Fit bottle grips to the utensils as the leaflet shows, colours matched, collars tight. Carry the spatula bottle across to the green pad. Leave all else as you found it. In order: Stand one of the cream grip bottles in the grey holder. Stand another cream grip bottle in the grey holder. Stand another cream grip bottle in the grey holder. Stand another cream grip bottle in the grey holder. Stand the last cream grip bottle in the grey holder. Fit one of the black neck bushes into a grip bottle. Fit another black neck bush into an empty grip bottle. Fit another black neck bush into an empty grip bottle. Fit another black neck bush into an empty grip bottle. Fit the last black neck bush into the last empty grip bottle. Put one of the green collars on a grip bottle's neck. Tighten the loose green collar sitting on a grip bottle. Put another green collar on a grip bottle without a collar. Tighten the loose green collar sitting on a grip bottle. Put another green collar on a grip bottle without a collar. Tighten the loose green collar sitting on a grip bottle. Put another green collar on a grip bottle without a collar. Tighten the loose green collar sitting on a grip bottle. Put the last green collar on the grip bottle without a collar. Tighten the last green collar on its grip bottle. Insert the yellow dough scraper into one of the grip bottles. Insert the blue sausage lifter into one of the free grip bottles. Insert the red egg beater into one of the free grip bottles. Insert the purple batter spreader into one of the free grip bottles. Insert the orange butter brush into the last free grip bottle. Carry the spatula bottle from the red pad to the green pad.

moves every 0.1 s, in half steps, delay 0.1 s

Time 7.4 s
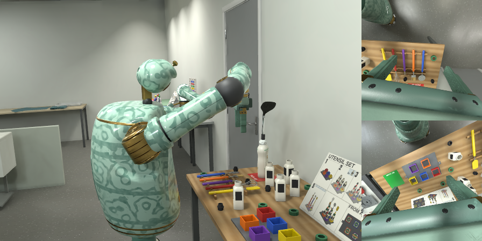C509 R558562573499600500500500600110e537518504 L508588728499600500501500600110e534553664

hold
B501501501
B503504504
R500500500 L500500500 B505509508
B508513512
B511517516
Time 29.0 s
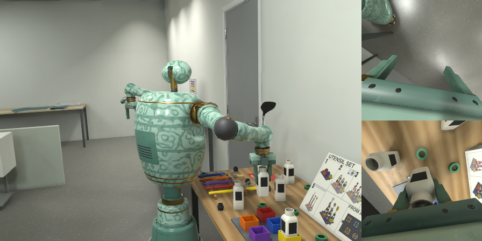C509 R591633609500600501600500504049e538557564 L413588842500600500436500577110e475552811

R502502380498490501500e437478498
R505506382500490500500e453484501
R509508385499490498500e469484501
R511512393497490499500e487492501
R512516406497492499500
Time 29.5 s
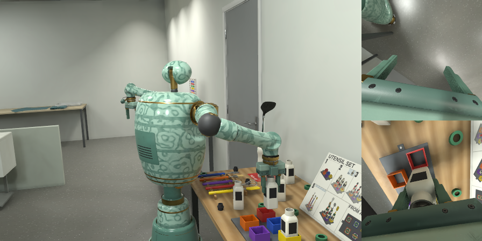C509 R592635579500600501599500513049e527553564 L413588842500600500436500577110e475552811

R512520431498494501500
R508522457498496501500
R504516479
R501506493499498498500
hold
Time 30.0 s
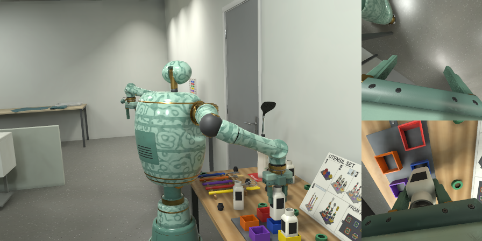C509 R594639569500600500599500517049e528554564 L413588842500600499436500577110e475552811

hold
R498512505
R499526510e504518500
R499530507e504522500
R499526503
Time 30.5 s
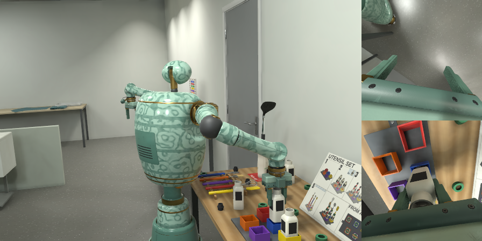C509 R594643570500600500599500517049e529557564 L413588842500600499436500577110e475552811

R498528501
R500532500
R500536500
R500534500
R500520500
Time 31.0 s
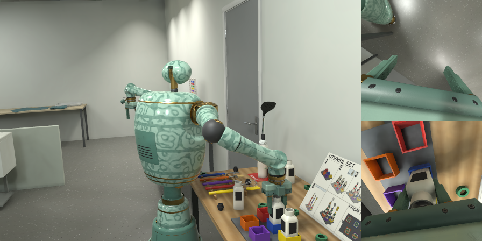C509 R594652570500600500599500517049e531561564 L413588842500600499436500577110e475552811

hold
hold
R500500500500500500525
hold
hold
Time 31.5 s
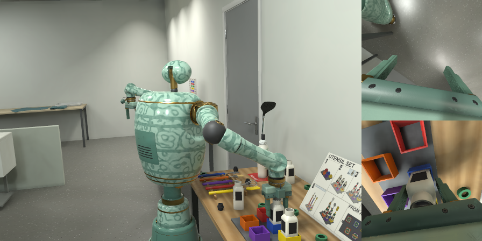C509 R594653570500600500599500517074e532561564 L413588842500600500436500577110e475552811

hold
R500494500
R500472500e488492500
R498448501
R500436512
R499438528
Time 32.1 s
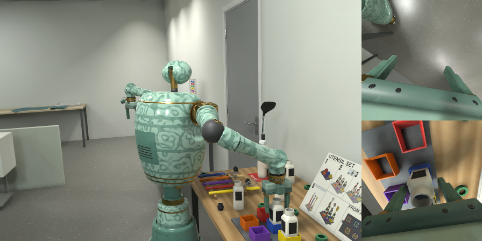C509 R594644571500600500599500517074e529557564 L413588842500600500436500577110e475552811

R503454558e500482500
R506470584e513496499
R511478602e530504500
R512482608e543502499
R515486609e559510504
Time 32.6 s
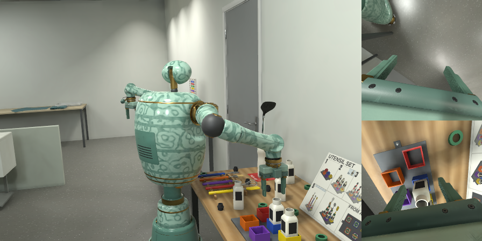C509 R595636590500600499599500517074e534555564 L413588842500600500436500577110e475552811

R517488608e570512507
R522490609e582516511
R524490608503502501500e590514518
R527492606e597516526
R530492607
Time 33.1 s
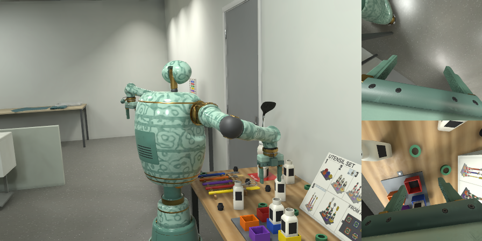C509 R600633618500600500599500516074e556558568 L413588842500600500436500577110e475552811

R533492605
R537492603
R540492601
R542492600
R548492602
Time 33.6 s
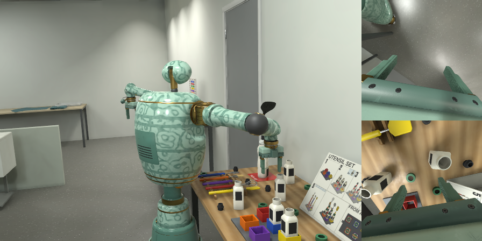C509 R610631645500600500599500516074e584557584 L413588842500600499436500577110e475552811

R548494599
R552494597502502499500
R555494595e563486593
R559496593
R562496591
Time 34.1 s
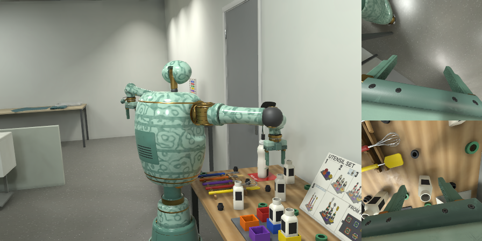C509 R623630671500600500599500515074e603554608 L413588842499600500436500577110e475552811

R563498588
R566500585
R569502583
R573504581
R569508574501502497500
